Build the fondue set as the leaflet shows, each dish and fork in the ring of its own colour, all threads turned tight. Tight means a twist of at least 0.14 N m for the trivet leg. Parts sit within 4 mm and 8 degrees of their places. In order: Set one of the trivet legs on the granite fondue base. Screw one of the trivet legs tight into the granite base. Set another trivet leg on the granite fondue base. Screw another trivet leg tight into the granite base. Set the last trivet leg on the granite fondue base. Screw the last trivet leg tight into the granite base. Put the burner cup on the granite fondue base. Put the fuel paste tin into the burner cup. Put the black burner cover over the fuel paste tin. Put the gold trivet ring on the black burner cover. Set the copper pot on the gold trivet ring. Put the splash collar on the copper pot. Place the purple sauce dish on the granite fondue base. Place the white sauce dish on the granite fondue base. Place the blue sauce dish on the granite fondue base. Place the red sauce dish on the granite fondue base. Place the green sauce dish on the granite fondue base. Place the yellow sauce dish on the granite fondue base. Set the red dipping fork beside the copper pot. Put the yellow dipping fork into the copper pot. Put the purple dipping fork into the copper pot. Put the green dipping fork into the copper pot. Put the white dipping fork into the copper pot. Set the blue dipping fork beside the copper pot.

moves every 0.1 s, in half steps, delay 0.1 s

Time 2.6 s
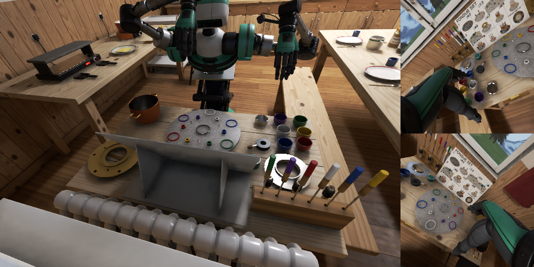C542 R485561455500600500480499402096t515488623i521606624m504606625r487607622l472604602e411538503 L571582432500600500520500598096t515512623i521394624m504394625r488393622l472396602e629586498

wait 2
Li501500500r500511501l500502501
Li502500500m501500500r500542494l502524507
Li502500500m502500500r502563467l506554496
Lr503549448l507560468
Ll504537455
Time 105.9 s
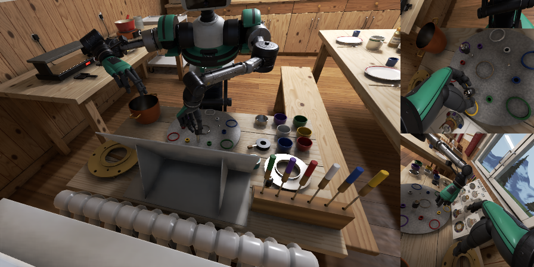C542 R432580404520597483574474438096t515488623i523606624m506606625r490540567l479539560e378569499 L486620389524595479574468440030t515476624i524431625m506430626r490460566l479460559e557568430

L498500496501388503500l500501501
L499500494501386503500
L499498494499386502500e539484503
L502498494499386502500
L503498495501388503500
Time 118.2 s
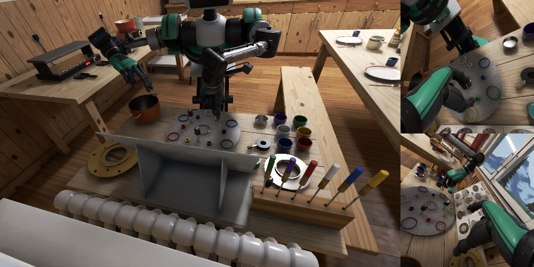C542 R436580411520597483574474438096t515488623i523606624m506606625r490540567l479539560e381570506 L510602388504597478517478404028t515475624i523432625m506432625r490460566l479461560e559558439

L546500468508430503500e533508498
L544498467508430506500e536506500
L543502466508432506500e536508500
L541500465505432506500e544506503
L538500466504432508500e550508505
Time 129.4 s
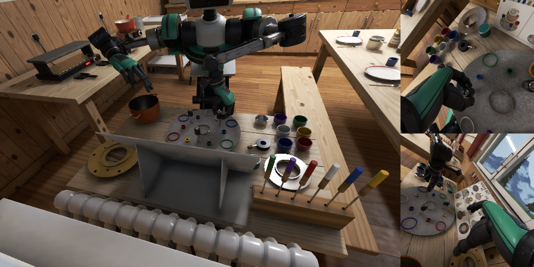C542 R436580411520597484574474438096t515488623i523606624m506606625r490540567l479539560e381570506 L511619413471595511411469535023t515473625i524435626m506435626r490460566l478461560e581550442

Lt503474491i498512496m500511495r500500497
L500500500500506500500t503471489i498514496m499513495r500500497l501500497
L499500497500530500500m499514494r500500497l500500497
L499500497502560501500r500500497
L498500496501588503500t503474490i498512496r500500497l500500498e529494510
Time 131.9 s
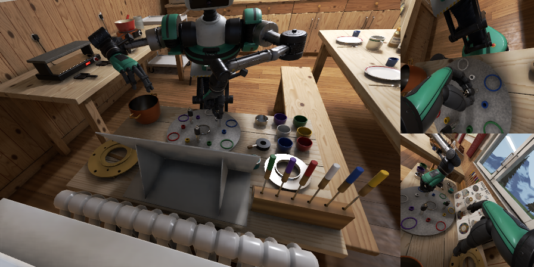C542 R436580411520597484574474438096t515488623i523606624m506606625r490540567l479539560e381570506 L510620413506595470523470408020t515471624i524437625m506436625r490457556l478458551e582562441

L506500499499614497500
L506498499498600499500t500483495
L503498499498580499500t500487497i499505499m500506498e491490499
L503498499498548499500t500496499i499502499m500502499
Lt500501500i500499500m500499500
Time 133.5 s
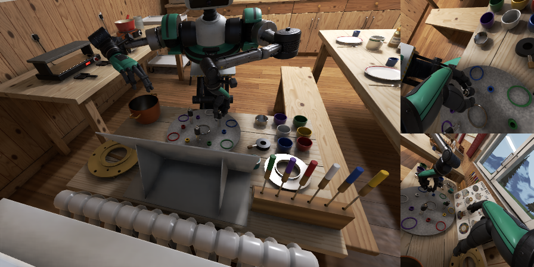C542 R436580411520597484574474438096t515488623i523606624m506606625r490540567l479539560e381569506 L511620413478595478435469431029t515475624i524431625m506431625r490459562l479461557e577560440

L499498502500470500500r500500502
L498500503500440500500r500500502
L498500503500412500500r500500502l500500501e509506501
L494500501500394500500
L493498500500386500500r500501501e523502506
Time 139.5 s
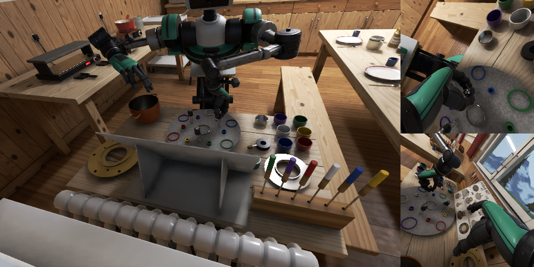C542 R436580411520597484574474438096t515488623i523606624m506606625r490540567l479539560e381570506 L510620414478595478437469429021t517471624i524435625m506436625r489457556l478458551e577561440

Lt500501500i500499500m500499500
Lt500502500i500499500m500498500
Lt500502500i500498500m500497500
Lt500503500i500497500m500497500
Lm500497500r500500501l500500501
Lt499501500i500499500r500500503l500501504
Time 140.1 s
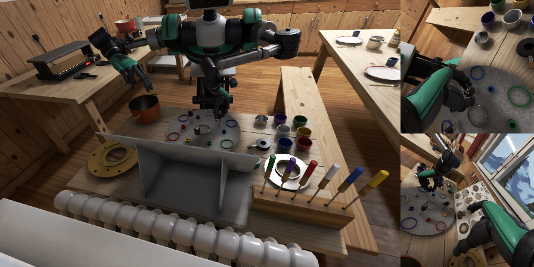C542 R436580411520597483574474438096t515488623i523606624m506606625r490540567l479539560e381570506 L510620414479595477436469430027t517474624i524432625m506433625r489458556l478458551e577561440

Lr500501504l500501503
Lt499500500r500502506l501502505
Lt499500500r500501504l501500503
Lr500499503l500500503
L500500500500496500500r500500502l500500502
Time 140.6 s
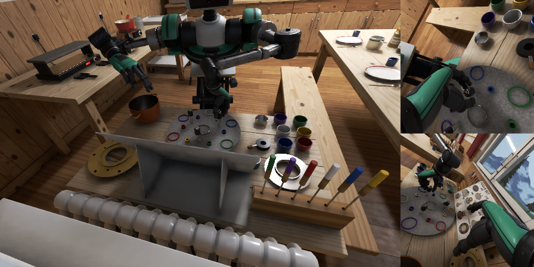C542 R436580411520597484574474438096t515488623i523606624m506606625r490540567l479539560e381570506 L510620414479595477436469430030t516476624i524431625m507431625r490459562l478460557e577561440

L499500502500470500500r500500502
L498500503500440500500e506502502
L496500502500412500500r500500501l501500501
L494498501500396500500r500501501e517504504
L494500501500388500500
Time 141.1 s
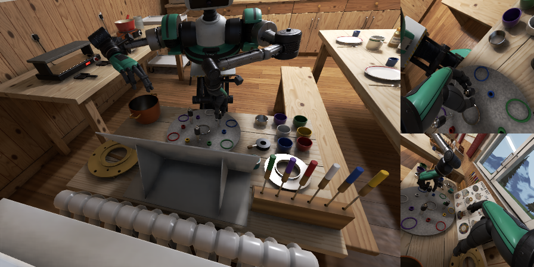C542 R436580411520597483574474438096t515488623i523606624m506606625r490540567l479539560e381570506 L510620414489595471466469411030t515476624i524431625m507431625r490459565l478460559e578561440

L494498501500386500500l500501501e529500508
L496500499502384501500
L495498497499384502500e540494513
L496500495499386502500
L496498495499386502500e540486516
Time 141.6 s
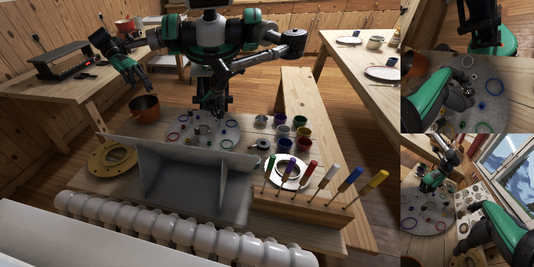C542 R436580411520597484574474438096t515488623i523606624m506606625r490540567l479539560e381570506 L510620413522595477565468431030t515476624i524431625m506431625r490460566l478461560e587561443

L498498496500386500500
L501498496500386500500e535478517
L501500496499386502500
L502498494499384502500e520470514
L502498497500384500500
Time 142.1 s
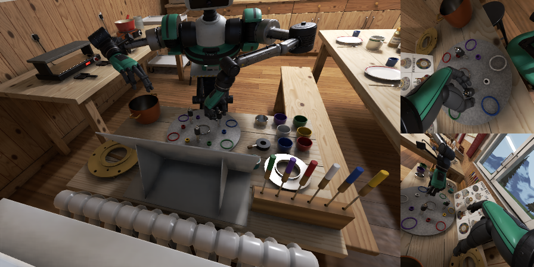C542 R436580411520597484574474438096t515488623i523606624m506606625r490540567l479539560e381570506 L510620413531595503594469511030t515476624i524431625m506431625r490460566l478461560e594557446

L502498497500386500500
L504502498500386500500e494476501
L505500496500384500500
L506498499500384500500
L506500499500384500500e475486490
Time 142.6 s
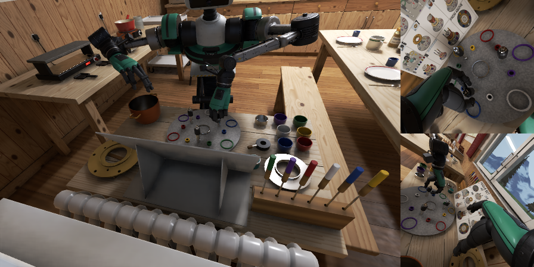C542 R436580411520597484574474438096t515488623i523606624m506606625r490540567l479539560e381569506 L511620413510595529530469590030t515476624i524431625m506431625r490460566l478461560e593550447

L506500502500384500500
L505500503501384498500e463488487
L505498503501386498500
L504498505501388498500e454496486
L503500507501400498500
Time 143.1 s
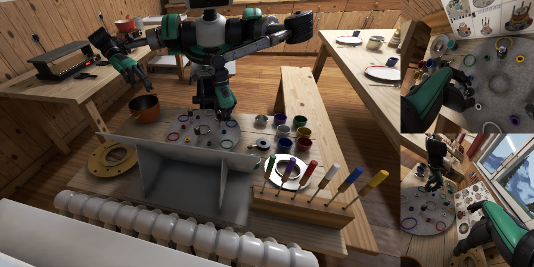C542 R436580411520597483574474438096t515488623i523606624m506606625r490540567l479539560e381569506 L511620413479595523439469573030t515476624i524431625m506431625r490460566l478461560e584548443

L502500504501420498500t500497500i499501501m500503500
L501500503501454498500t500495500i499504501m500505500
Lt500495500i500505500m500505500
L500498500500498500500t500496499i500502499m500502499l501500499
Lt501486496i499506498m499506497r500500498l501499498
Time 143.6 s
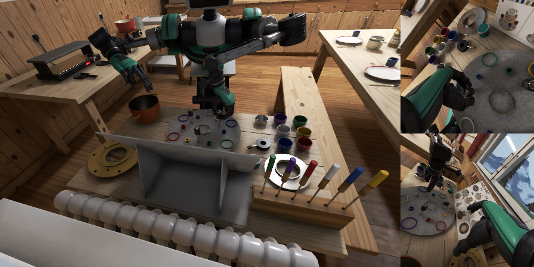C542 R436580411520597484574474438096t515488623i523606624m506606625r490540567l479539560e381569506 L511620413472595511412470536023t515472625i524434626m507435626r490460566l478461560e581549442

Lt502478492i498510497m499510495r500500497l501500497
L500500500500504500500t503476492i499510497m499511496r500500497l501500497
L500500500502530501500t503476492i499510497r500500497l501500497
L501498498502560501500t503476491i499511497m500512495r500500497e522492507
L498500496500588500500t502477492r500500497l500500498
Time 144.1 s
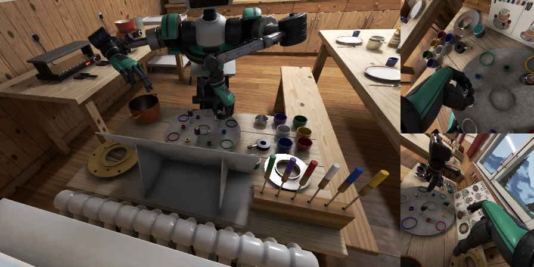C542 R436580411520597483574474438096t515488623i523606624m506606625r490540567l479539560e381569506 L511620413473595516418469548019t515470624i524436625m505436625r490460562l479461556e581549442

L496500495500604500500r500499497l500500498
L495498497499612502500t501479493i498509497m500510496l500500498e539500514
L494498498501616503500t502481494i498508498m500509497r500499498l500499498
L494500498499616502500t501483494i499507498m500508497r500499498
L494500501500614500500t501484495i499507498l500499499e529512510
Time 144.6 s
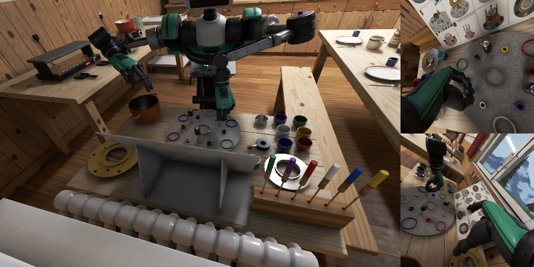C542 R436580411520597483574474438096t515488623i523606624m506606625r490540567l479539560e381569506 L511620413501595531501469595020t515470624i523436625m506436625r490459557l478460552e591550446

L493498503500614500500t501485495i499506498m500507497r500499499l500499499
L493498503502616501500r500499499
L495498504501616503500l500499499e511518502
L495498507499616502500t501483495i499507498r499499499
L495498507499614502500t501481494m500508496
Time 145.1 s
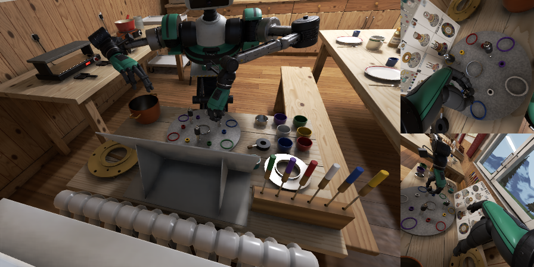C542 R436580411520597483574474438096t515488623i523606624m506606625r490540567l479539560e381570506 L510620413527595515582469548020t515470624i523436625m506436625r490458556l478458551e595554447

L497498505500614500500i499508498m500509496
L498498506500616500500e477522487
L500498507500616500500
L500498507500616500500
L500498507501616498500e460512484
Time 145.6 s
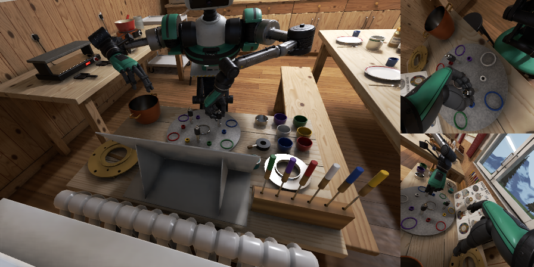C542 R436580411520597484574474438096t515488623i523606624m506606625r490540567l479539560e381570506 L510620413527595485584469455020t515471624i523436625m506436625r489457556l478458551e590561444

L503498507501616498500
L504498505501616498500e460502487
L504498505500616500500
L505498503498616499500e464496490
L505498503498616499500
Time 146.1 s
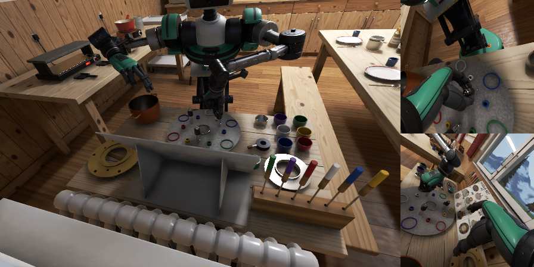C542 R436580411520597484574474438096t515488623i523606624m506606625r490540567l479539560e381569506 L510620413500595469504469405020t516470624i523436625m506436625r489457556l478458551e581562441

L506498502499614497500t500482494i499507498m500508497
L504498501499600497500e482490495
L503498499499582497500t500487496i499505499m500506498
L502498501498548499500t500496499i500502500m500502499
L502498501498518499500t500501500i500499500m500499500
